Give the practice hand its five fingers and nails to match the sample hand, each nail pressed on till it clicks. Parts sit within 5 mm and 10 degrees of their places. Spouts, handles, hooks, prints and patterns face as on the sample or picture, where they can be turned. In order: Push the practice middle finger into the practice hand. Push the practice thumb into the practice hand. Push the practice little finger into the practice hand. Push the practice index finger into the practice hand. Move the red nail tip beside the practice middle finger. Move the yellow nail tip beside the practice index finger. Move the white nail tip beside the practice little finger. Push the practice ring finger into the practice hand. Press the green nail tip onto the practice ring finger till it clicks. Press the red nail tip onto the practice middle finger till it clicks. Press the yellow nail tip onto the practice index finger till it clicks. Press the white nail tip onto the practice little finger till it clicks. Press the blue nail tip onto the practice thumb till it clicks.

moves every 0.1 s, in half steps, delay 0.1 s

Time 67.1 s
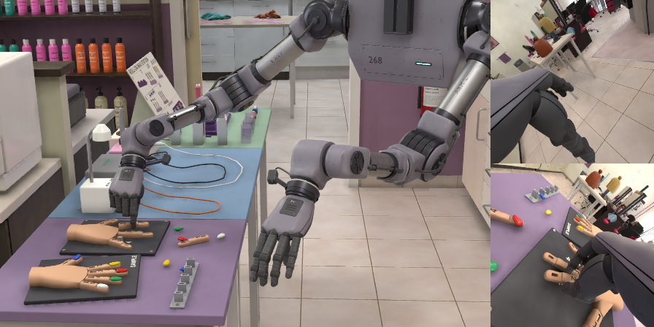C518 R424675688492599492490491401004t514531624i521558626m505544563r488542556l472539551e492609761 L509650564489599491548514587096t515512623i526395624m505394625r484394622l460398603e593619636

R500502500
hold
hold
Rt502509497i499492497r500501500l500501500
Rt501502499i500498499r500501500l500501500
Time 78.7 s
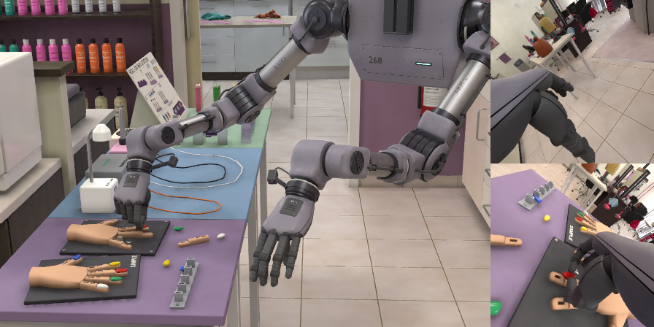C518 R430675680500600499478499403001t515534609i522556610m505545563r488543556l472540551e496615755 L509650564489599491548514587096t515512623i526395624m505394625r484394622l460398603e593619636

R516502499
R519506500
R515510500
R506510500
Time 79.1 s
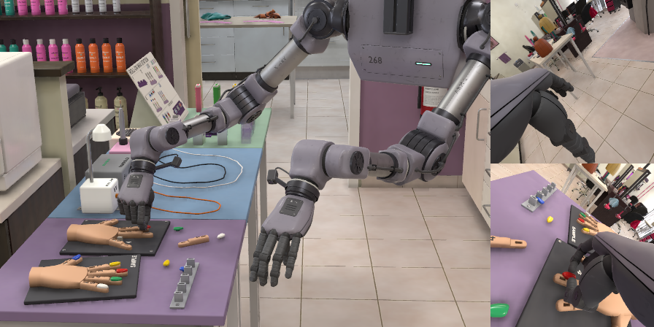C518 R433676680500600499478499403001t515534609i522556610m505545563r488543556l472540551e498616757 L509650564489599491548514587096t515512623i526395624m505394625r484394622l460398603e593619636

Rt503512494i499488493
hold
hold
R500502500i499489493
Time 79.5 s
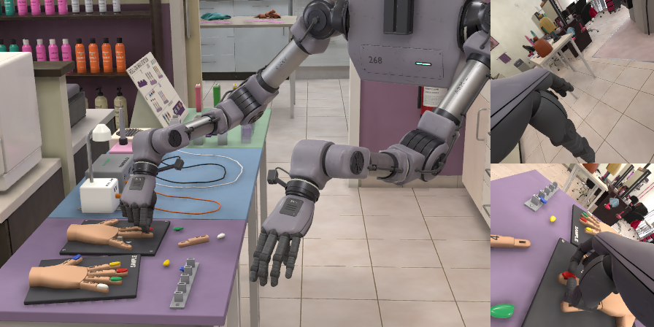C518 R433677680500600499478499403001t515534609i522556610m505545563r488543556l472540551e498616757 L509650564489599491548514587096t515512623i526395624m505394625r484394622l460398603e593619636

R500504500499500498500
R500504500
R500502500
R500504500
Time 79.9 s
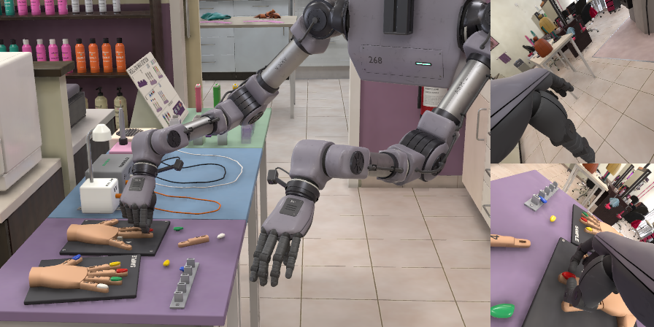C518 R433678680501600499478499403001t515534609i522556610m505545563r488543556l472540551e498616756 L509650564489599491548514587096t515512623i526395624m505394625r484394622l460398603e593619636

hold
R503506501
R503508501
R503510501
